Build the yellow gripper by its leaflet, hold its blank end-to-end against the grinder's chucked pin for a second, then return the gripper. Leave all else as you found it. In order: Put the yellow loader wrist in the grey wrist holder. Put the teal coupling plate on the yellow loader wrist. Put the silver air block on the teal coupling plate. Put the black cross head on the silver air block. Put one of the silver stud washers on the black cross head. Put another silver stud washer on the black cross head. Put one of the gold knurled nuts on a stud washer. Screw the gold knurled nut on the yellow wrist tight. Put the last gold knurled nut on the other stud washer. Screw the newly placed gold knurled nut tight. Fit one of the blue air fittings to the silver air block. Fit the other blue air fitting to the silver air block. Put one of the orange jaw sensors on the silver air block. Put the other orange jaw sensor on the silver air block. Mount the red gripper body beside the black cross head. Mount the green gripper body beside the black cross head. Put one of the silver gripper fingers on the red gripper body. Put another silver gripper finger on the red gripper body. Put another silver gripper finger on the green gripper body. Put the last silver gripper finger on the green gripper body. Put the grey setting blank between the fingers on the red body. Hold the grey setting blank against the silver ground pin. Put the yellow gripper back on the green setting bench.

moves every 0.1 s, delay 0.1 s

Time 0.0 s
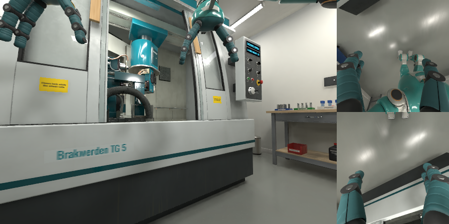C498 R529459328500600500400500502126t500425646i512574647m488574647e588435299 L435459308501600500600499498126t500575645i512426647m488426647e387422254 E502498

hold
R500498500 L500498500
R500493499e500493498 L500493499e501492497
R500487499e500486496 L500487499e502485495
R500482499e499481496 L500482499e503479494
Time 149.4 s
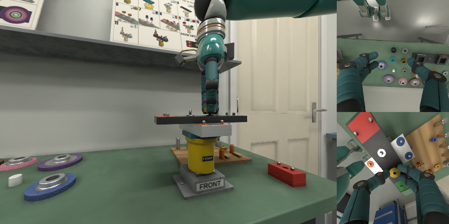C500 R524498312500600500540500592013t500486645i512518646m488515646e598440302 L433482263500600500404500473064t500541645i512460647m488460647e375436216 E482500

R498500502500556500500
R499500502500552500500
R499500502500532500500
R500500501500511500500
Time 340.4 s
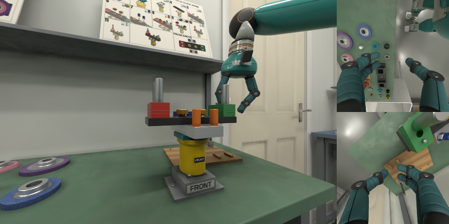C500 R549502333492600504405491529019t500481646i512518647m488517646e616452292 L434482262500600500528500404056t500537646i512464647m488464647e376436216 E482500

R496533525500502500500e490508514
R491526532500502500500e484510520
R484519542500503500500e473510528
R479515548500504500500e466512532
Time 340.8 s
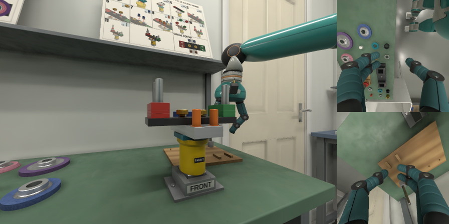C500 R547515343492600503406491532019t500481646i512518647m488517646e612455297 L434482262500600500528500404056t500537646i512464647m488464647e376436216 E482500

R478510546500503500500e464510529
R481506540501503500500
R487503529501502500500
R492501518
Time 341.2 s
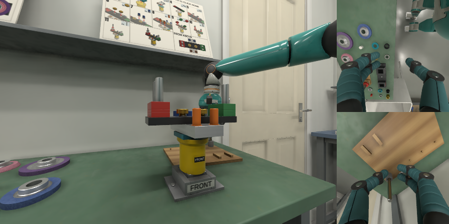C500 R539520363492600503407491536019t500481646i512518647m488517646e597460309 L434482262500600500528500404056t500537646i512464647m488464647e376436216 E482500

R496500508
hold
hold
hold
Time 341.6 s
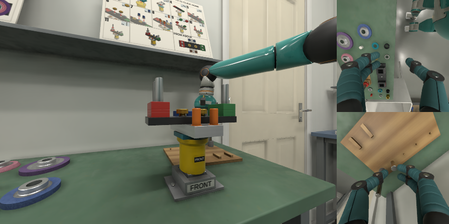C500 R536520367492600503407491537019t500481646i512518647m488517646e592461312 L434482262500600500528500404056t500537646i512464647m488464647e376436216 E482500

hold
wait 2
R499502500
R499504500
R498507501
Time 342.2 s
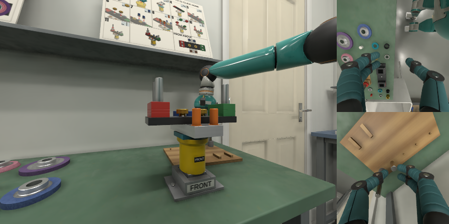C500 R536520367492600503407491537019t500481646i512518647m488517646e592461312 L434482262500600500528500404056t500537646i512464647m488464647e376436216 E482500

R498510501
R499512500
R500511500
R500508500500501500500
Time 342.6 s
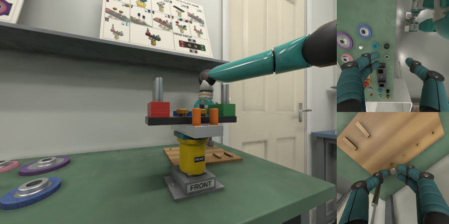C500 R536524368492600503407491537019t500481646i512518647m488517646e592463312 L434482262500600500528500404056t500537646i512464647m488464647e376436216 E482500

R500505500
hold
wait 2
Rt500505500i500495500m500495500
hold
